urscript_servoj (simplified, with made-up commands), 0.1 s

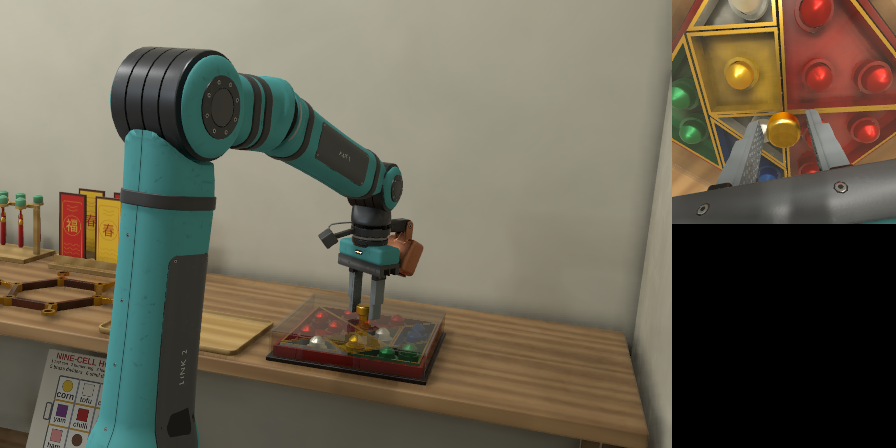R joints -5 0 109 0 71 22, 636 49 73, 0 0 -100, 29 96 0, 42. Camera -536 -620 468, 83 53 -18, 54 -84 7
servoj([-0.0861, -0.0061, 1.9096, -0.0008, 1.2342, 0.3757])
rq_move(157)

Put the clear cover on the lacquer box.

servoj([-0.0852, -0.0155, 1.8789, -0.0007, 1.2740, 0.3748])
